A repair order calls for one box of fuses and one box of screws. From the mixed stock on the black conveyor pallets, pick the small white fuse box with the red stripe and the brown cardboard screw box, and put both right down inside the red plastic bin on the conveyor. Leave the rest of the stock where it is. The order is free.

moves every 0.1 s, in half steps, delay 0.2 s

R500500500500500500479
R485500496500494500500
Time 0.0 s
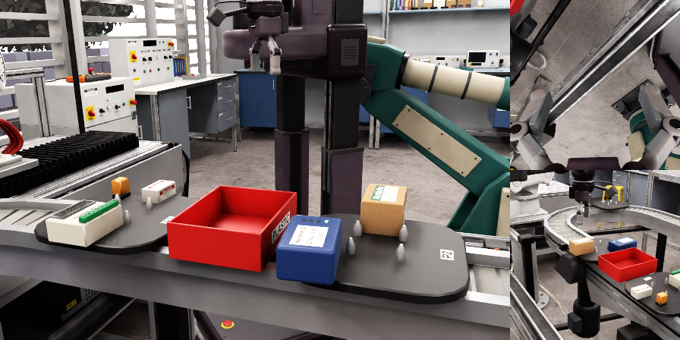C516 R507515469499600500458499591070e505466494

R460500489500484500500
R435500485500474500500
R419500481500466500500
R412500478500462500500
R412500478500462500500
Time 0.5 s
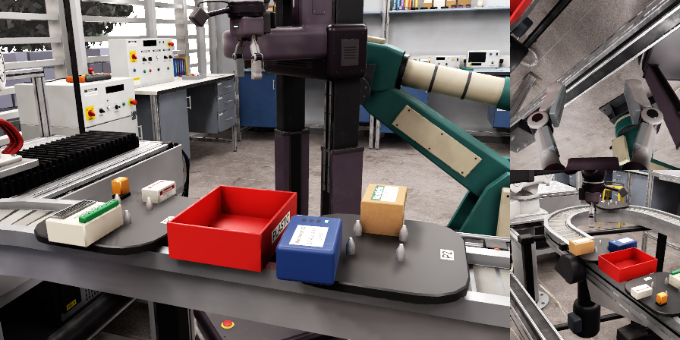C516 R497515466499600500445499584049e498466492

R412500478500462500500
R410500478498462502500
R410500480498462502500
R412500480500462500500
R423500481500468500500
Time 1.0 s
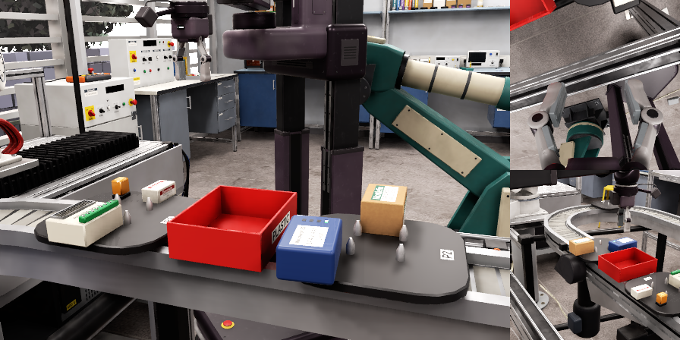C516 R472515460499600500419500559049e477466486

R439500484500474502500
R462500491500484502500
hold
R498500500
hold
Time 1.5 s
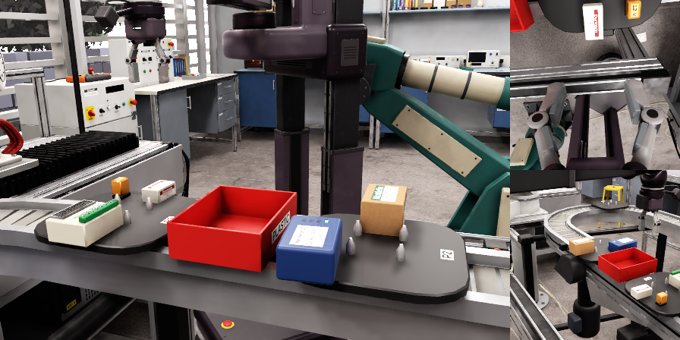C516 R456515456499600500407499538049e461466481

hold
R500504500
R500514500e500514500
R500528500e500528500
R500542500e500538500
R500552500e500544500
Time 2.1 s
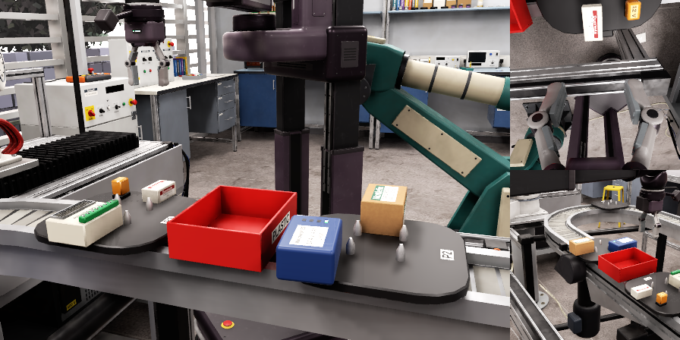C516 R456517456499600500408499538049e461467481

R500558500e500544500
R500556500e500544500
R500558500e500544500
R500556500e500544500
R500558500e500544500
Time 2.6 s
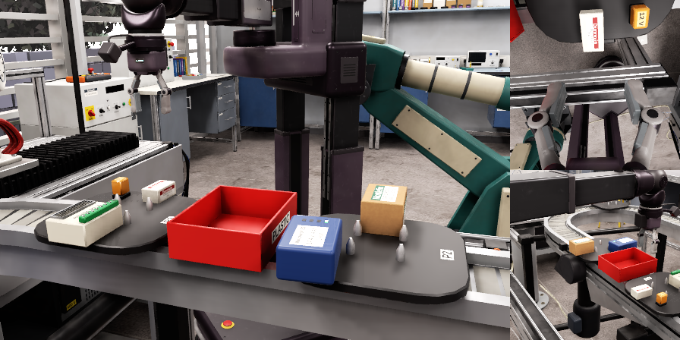C516 R456529456499600500408499538049e461479481

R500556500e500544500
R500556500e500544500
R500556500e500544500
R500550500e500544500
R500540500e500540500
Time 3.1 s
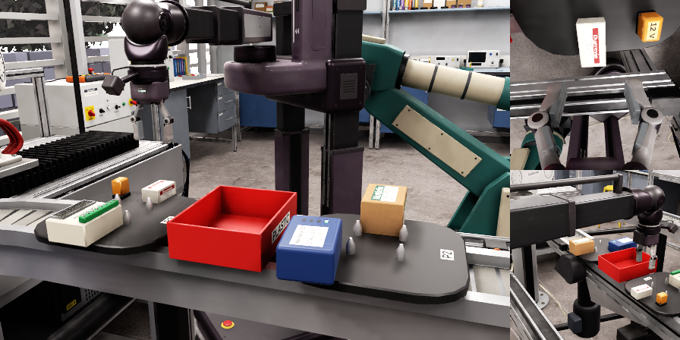C516 R456542456499600500408499538049e461492481

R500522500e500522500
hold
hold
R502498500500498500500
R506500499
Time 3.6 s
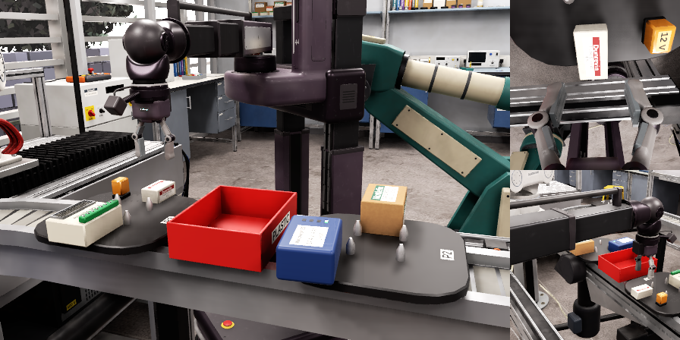C516 R456548456499600500408499538049e461500481

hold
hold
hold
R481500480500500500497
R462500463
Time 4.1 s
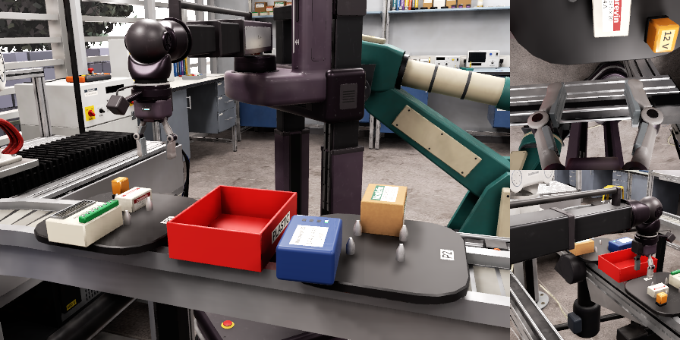C516 R457548456499600500407499537049e462500481

R458500458
R465500465
R479500481
hold
hold
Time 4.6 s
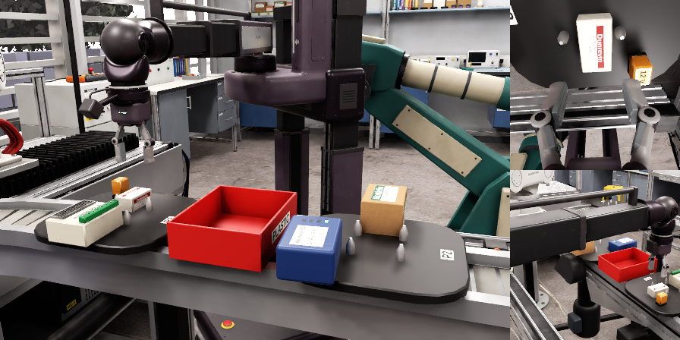C516 R448548447499600500407499537046e455500473

hold
hold
R502500502
hold
hold
hold
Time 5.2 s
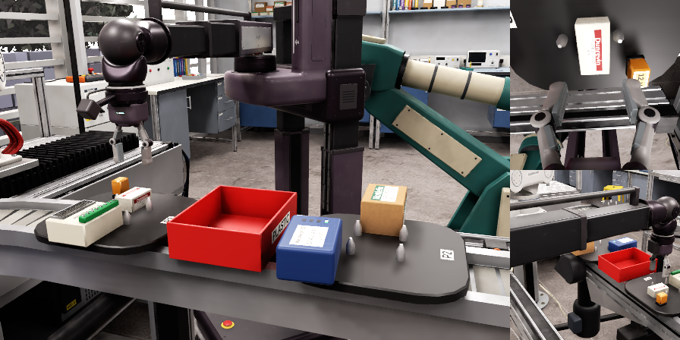C516 R448548447499600500407499537046e454500472

hold
R500508500e500510500
R500524500e500526500
R500542500e500538500
R500554500e500544500
R500558500e500544500
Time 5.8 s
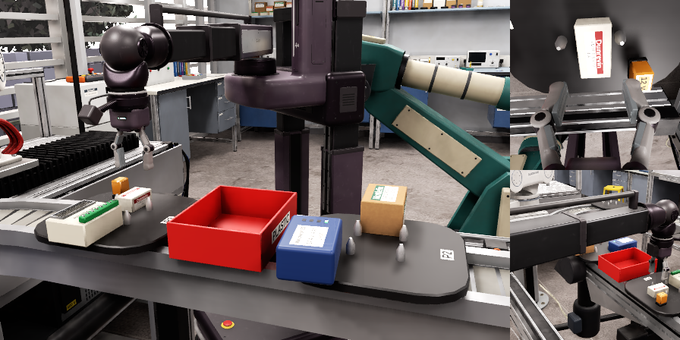C516 R448552447499600500407499537046e454502472

R500556500e498544500
R500552500e498544500
R500540500e500542500
R500522500e500522500
hold
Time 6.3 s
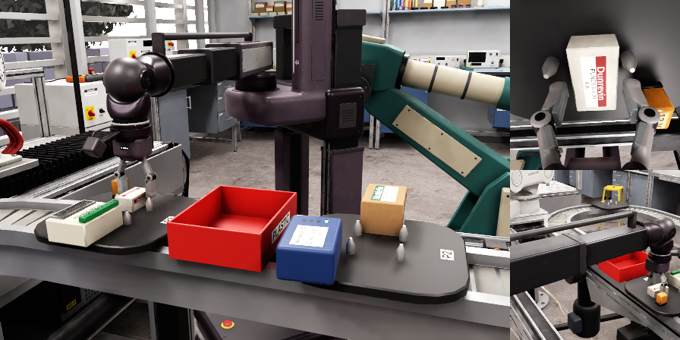C516 R449565447499600500407499537046e454515472

hold
hold
hold
R500500500500500500487
hold
hold
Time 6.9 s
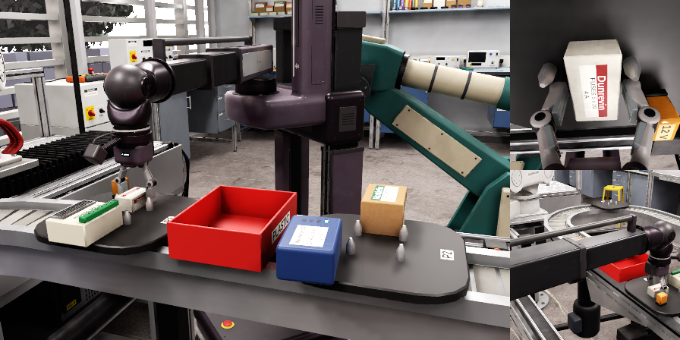C516 R449566447499600500407499537046e454517472

hold
R498500500500500500497
hold
hold
R500500500
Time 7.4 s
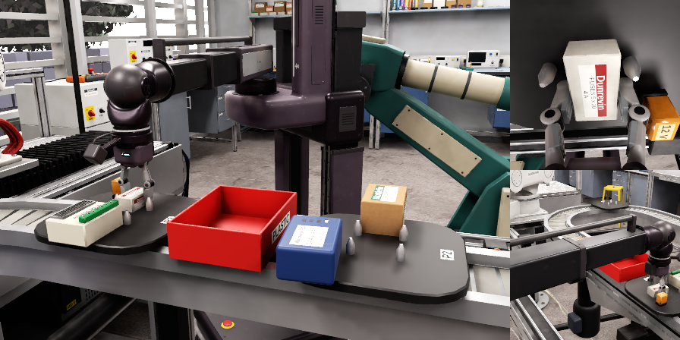C516 R448566447499600500407499537034e454517472

hold
R500498500
R500490500e500490500
R500474500e500474500
R500458500e500462500
R500446500e500456500
R500444500e500456500
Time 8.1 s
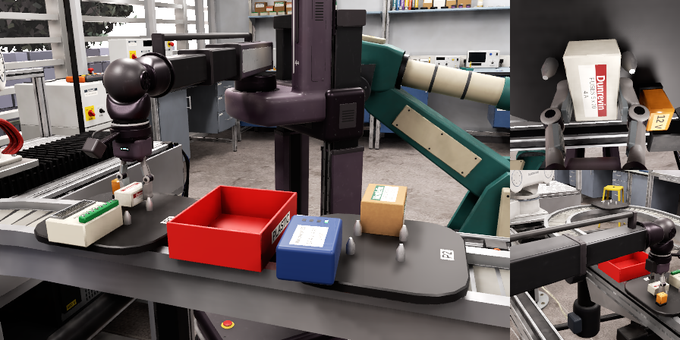C516 R448562447499600500407499537034e454515472

R500448500e500456502
R500456500e500458500
R500474500
hold
hold
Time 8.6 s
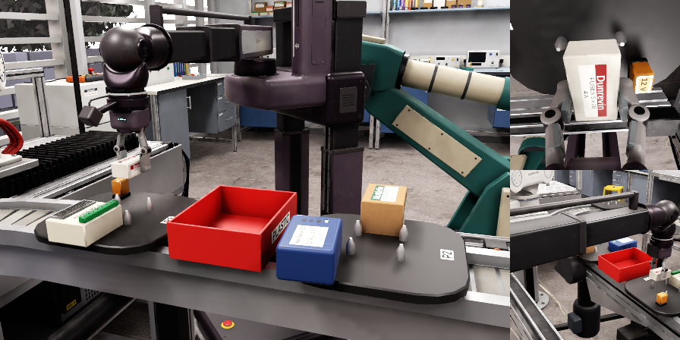C516 R448550447499600500407499537034e454502472

hold
hold
R525500492
R552500483
R571500476500498500500
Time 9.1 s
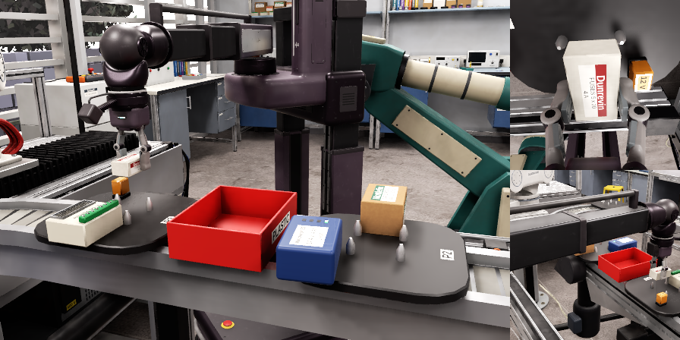C516 R449550447499600500407499537034e454501472

R583500472
R587500472
R589500469
R589500469500498498500
R589500469
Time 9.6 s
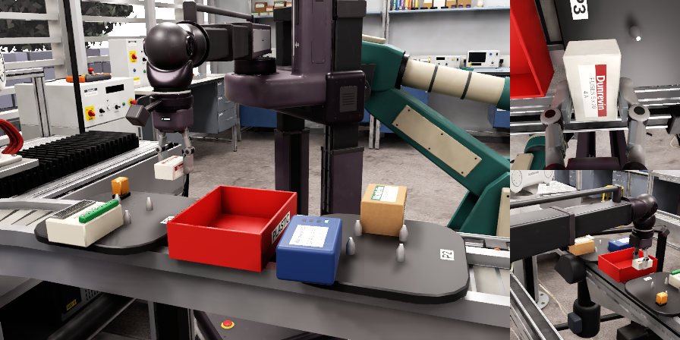C516 R470550440499600500407499536034e471501466

R589500471500498500500
R587500472
R571500476
R552500483
R527500490
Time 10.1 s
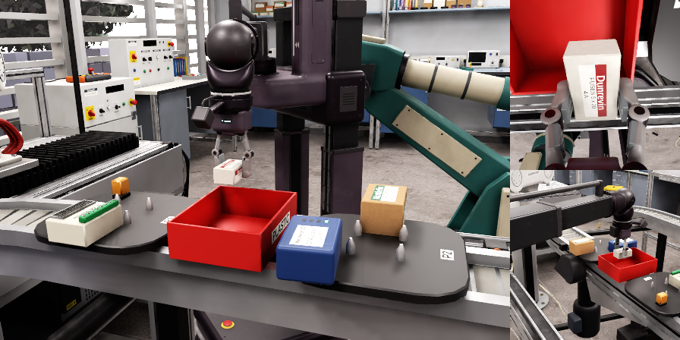C516 R495550432499600500406499535034e493501459

hold
hold
hold
hold
hold
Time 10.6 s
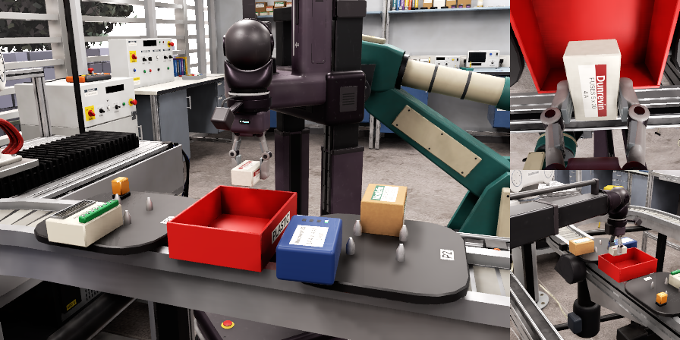C516 R500550430499600500406499535034e499501456

R500510500e500510502
R500526500e500526502
R500540500e500538502
R500550500e498544502
R498558500e498544502
R498556500e500544500
R500556500e500544502
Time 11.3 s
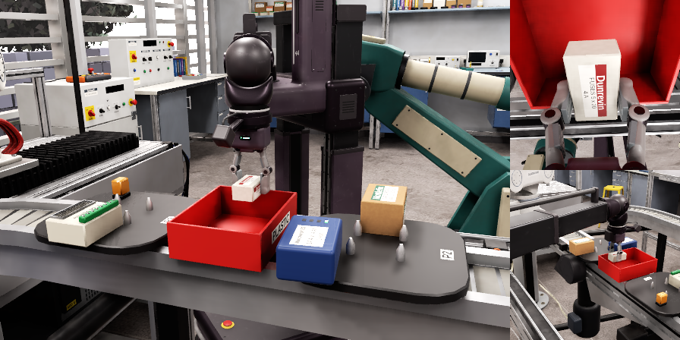C516 R500558431499600500406499535034e499509456

R500550500e500544502
R500538500e500540502
R500520500e500520502
hold
hold
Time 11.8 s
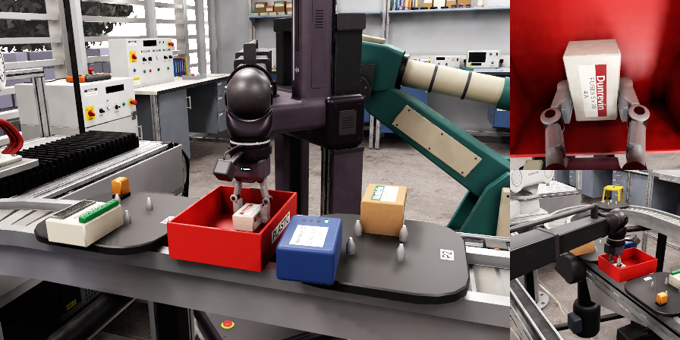C516 R500570431499600500406499535035e499521456

R500500500500500500509
hold
hold
hold
hold
hold
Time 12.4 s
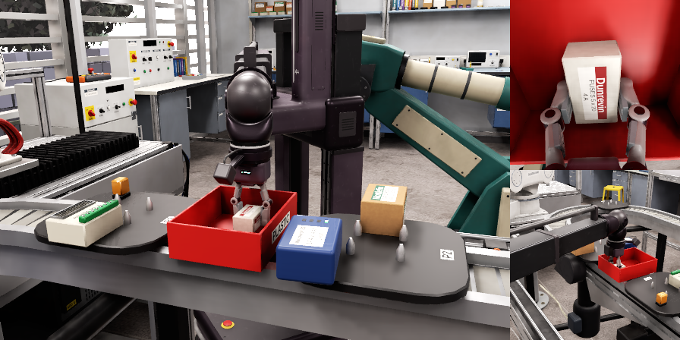C516 R500570431499600500406499535034e499522456

hold
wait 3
R500496500
R500484500e500484500
R500466500e500468500
R500452500e500458500
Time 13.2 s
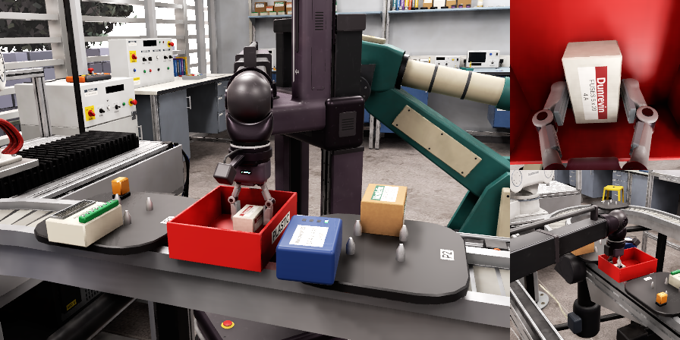C516 R500570431499600500406499535044e499521456

R500444500e500456500
R500444500e500456500
R500444500e498456500
R498450500e498456500
R498464500e498464500
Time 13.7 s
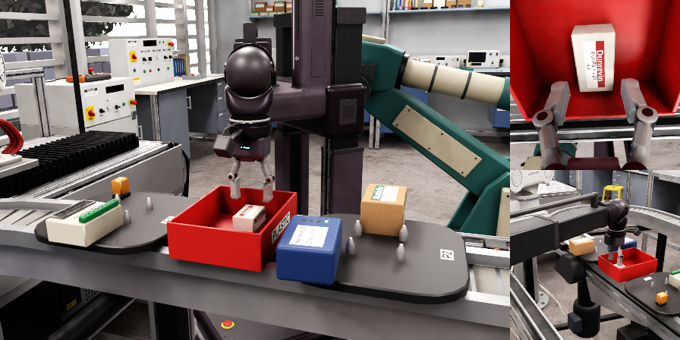C516 R500559431499600500406499535044e499510456

R500484500
hold
hold
hold
hold
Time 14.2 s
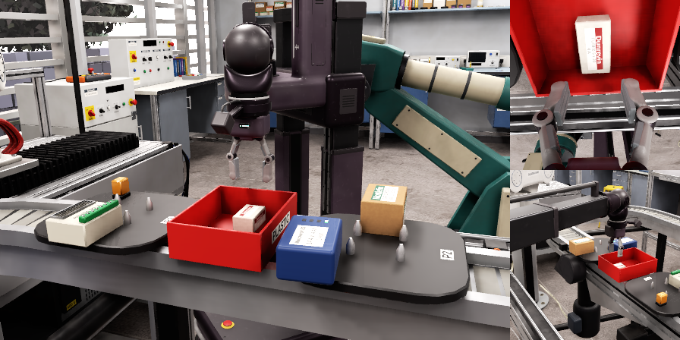C516 R500552431499600500406499535044e499503456

R523500495500498500526
R551500487
R574500481
R584500478
R590500477
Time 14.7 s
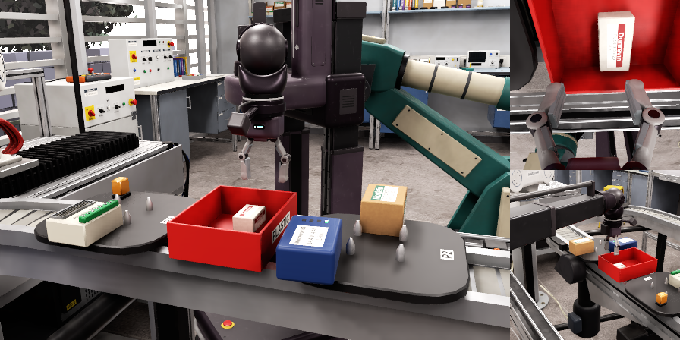C516 R507552429499600500406499534055e504503455

R590500477
R588500477
R588500477
R590500477
R586500478
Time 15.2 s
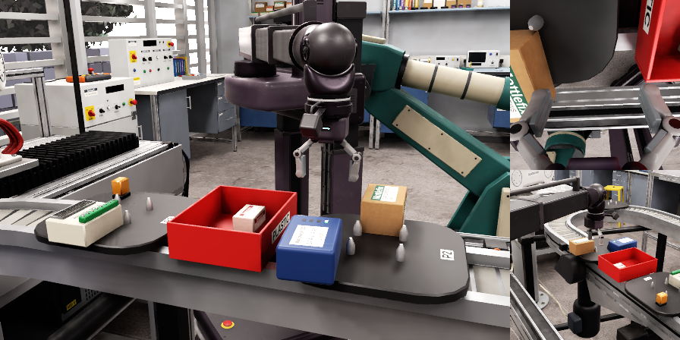C516 R532552423499600500406499534070e525503449

R572500482
R553500486
R527500492
hold
R500500500
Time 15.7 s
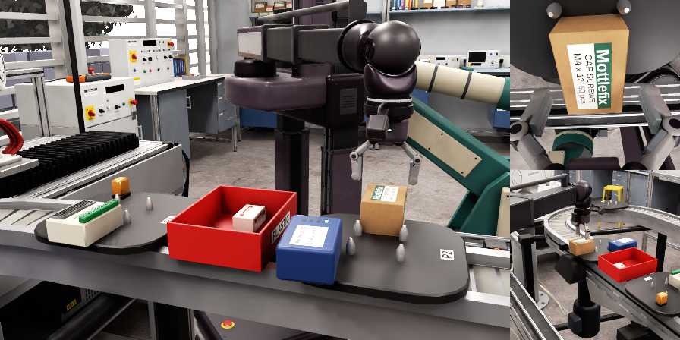C516 R551552418499600500406499534070e544503444

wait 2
R498500502500498500500
R497500505
hold
R500500502
hold
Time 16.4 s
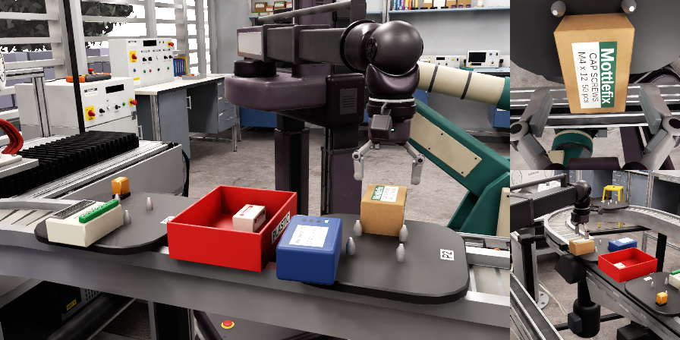C516 R551552419499600500406499534070e545503444

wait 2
R498510500e498510500
R498528500e498528500
R500542500e500540500
R500544500e500544500
R500534500e500536500
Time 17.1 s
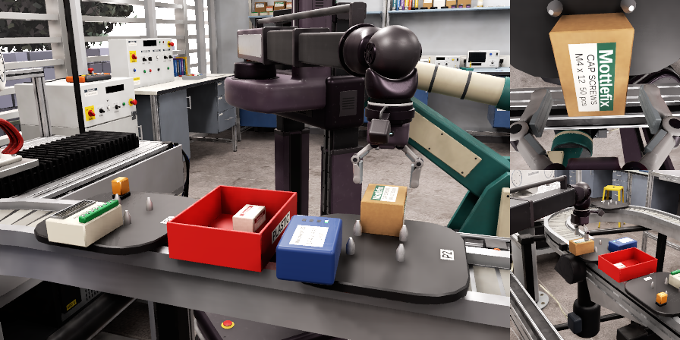C516 R551555419499600500406499534070e545506444

R500518500e500520498
hold
hold
R500498500500500500488
hold
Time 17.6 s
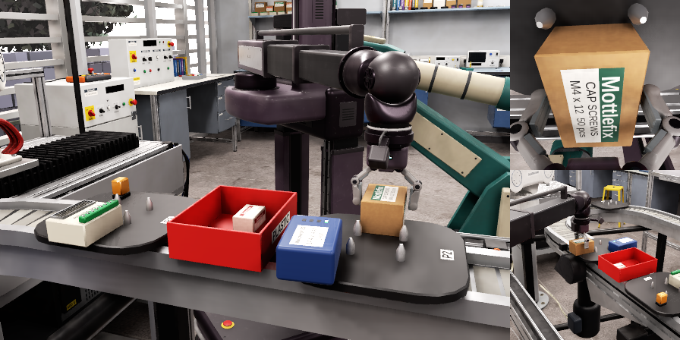C516 R551562419499600500406499533070e545513444

hold
hold
R500500500500500500495
hold
hold
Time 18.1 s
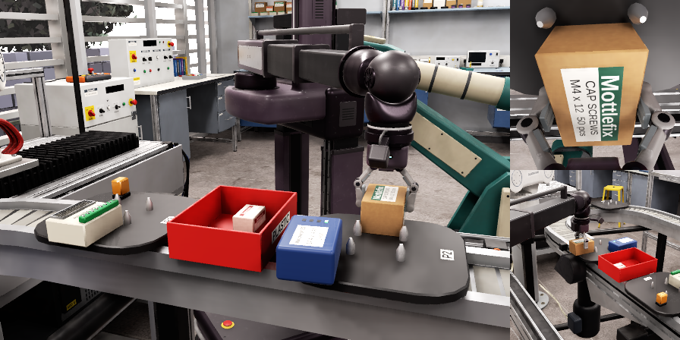C516 R551562419499600500406499534060e545513444

R500498500
R500488500e498488500
R500470500e498470500
R498452500e498460500
R498444500e498456500
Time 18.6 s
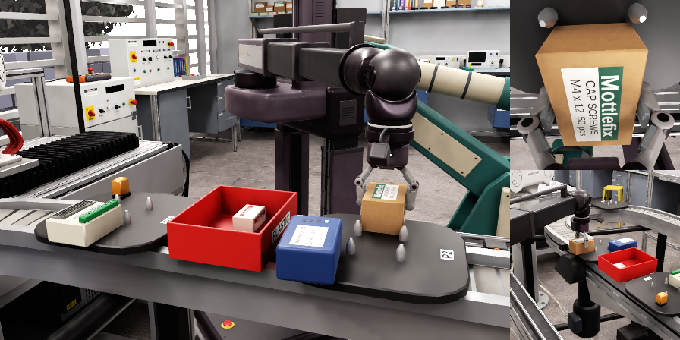C516 R551561419499600500406499534059e545512444

R500444500e498456500
R500448500e500456500
R500460502e498462500
hold
hold
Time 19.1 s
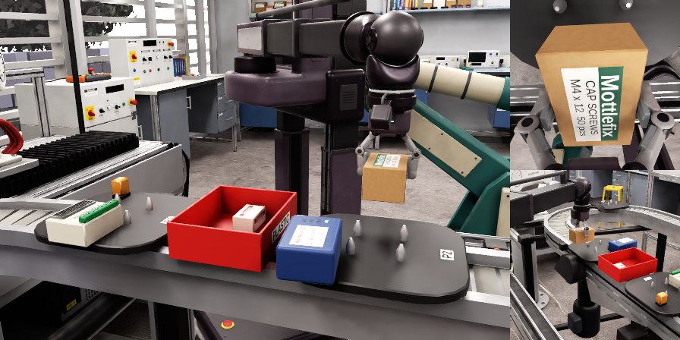C516 R551548419499600500406499534059e545500444

hold
hold
hold
R471498496
R438498491
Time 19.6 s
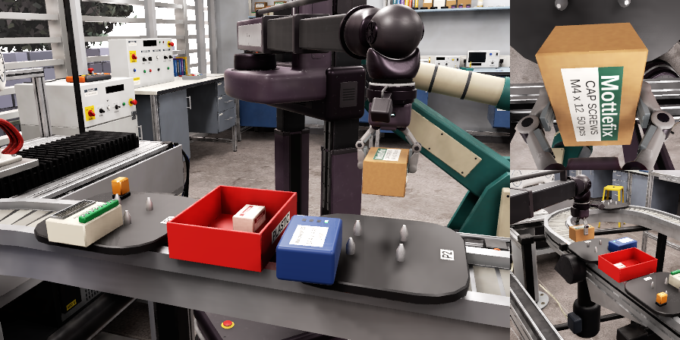C516 R551547419499600500406499534059e545498444

R411498488
R399498488
R395500487
R395500485500502500500
R395500485
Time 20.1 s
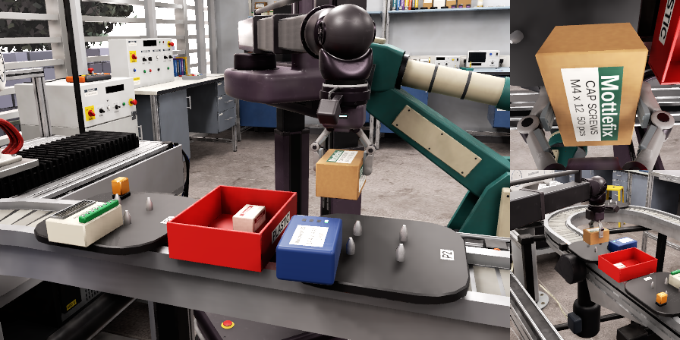C516 R531547416499600500406499533059e530498442

R395500487
R395500487
R399500486
R415500488
R438498491
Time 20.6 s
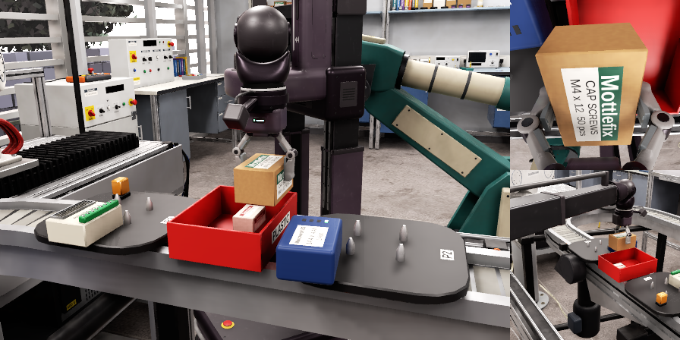C516 R502547411499600500406499534059e504498438

R467498497
hold
hold
hold
hold
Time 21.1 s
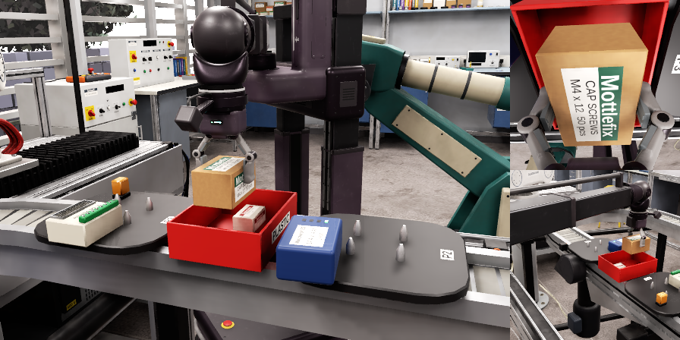C516 R491547409499600500406499534059e491498435

hold
R500504500e500506500
R500516500e500518500
R500532500e500532500
R500546500e500542500
R500556500e500544500
R500556500e500544500
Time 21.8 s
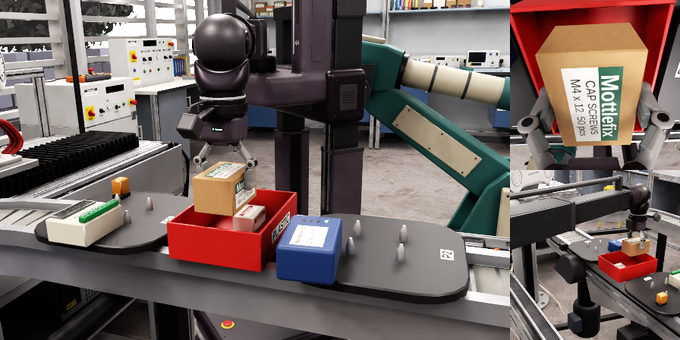C516 R491550409499600500406499534059e491501435

R500552502e500544502
R500552502e500544502
R500542500e500544500
R500526500e500528500
Re500510500
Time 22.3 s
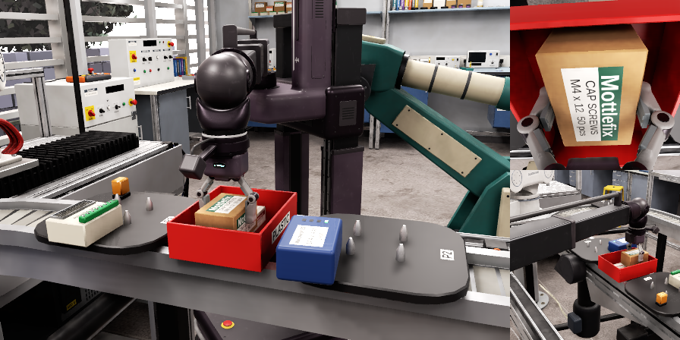C516 R491563410499600500406499534059e491514435

hold
hold
hold
R500502500500500500511
hold
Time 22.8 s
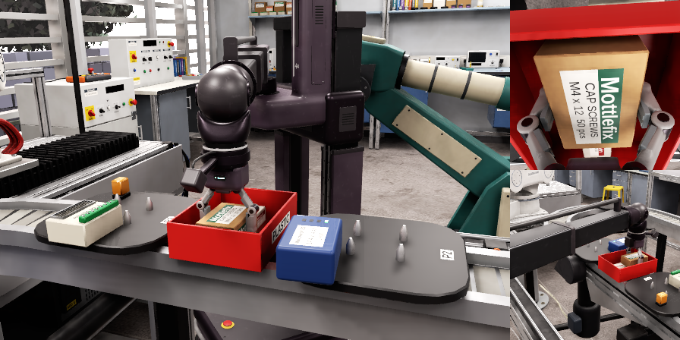C516 R491566410499600500406499535059e491517435

hold
hold
hold
hold
R500498500
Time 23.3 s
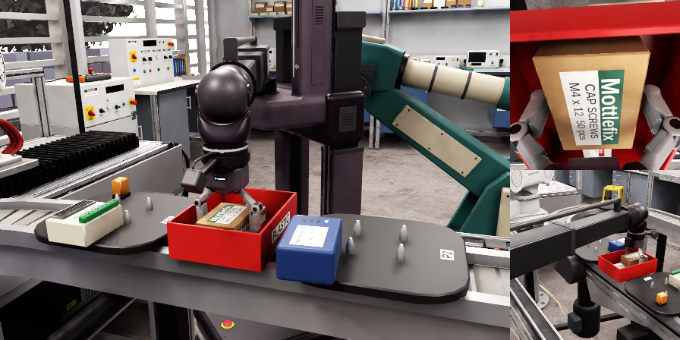C516 R491566410499600500406499535070e491518435

R500488500e500490500
R500474500e500474500
R498460500e500462500
R498448500e498456500
R500442500e500456500
R500444500e500456500
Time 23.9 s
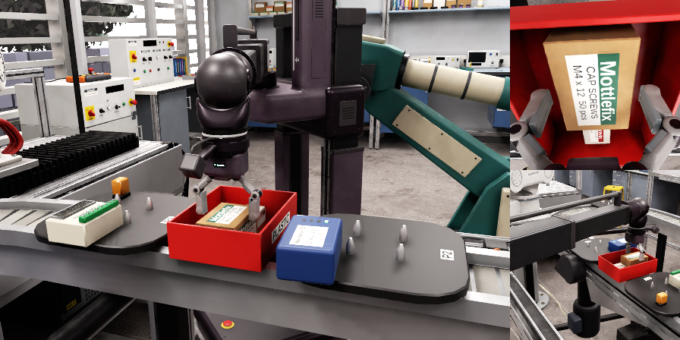C516 R491560410499600500406499535070e491513435

R500444500e500456500
R500444500e500456500
R500450500e500456500
R500464500e500464500
hold
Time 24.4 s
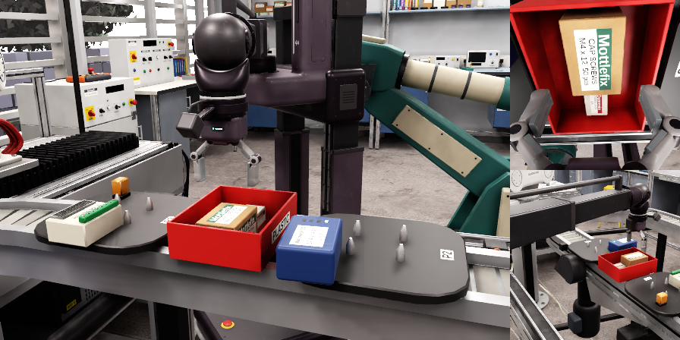C516 R491548410499600500406499535070e491500435

hold
hold
hold
hold
hold
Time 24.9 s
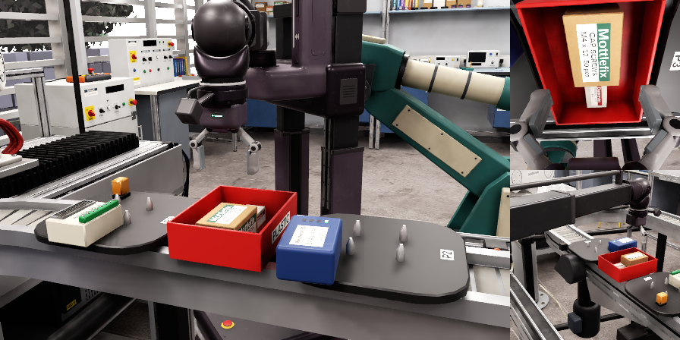C516 R491544409499600500406499535070e491496435

hold
hold
hold
hold
hold
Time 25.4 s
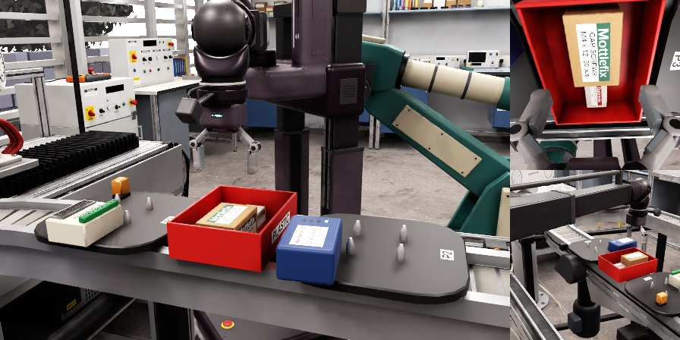C516 R491544410499600500406499535070e491496435

hold
hold
hold
hold
hold
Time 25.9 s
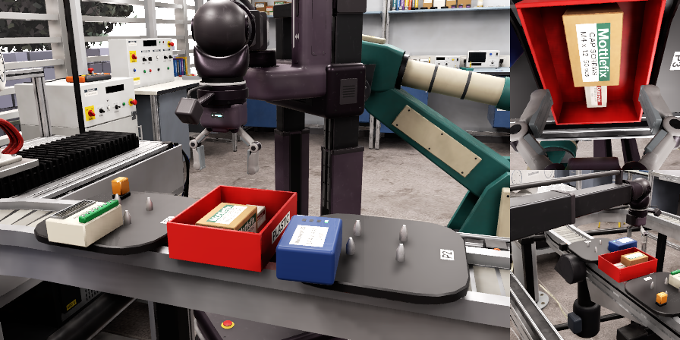C516 R491544410499600500406499535070e491496435

done
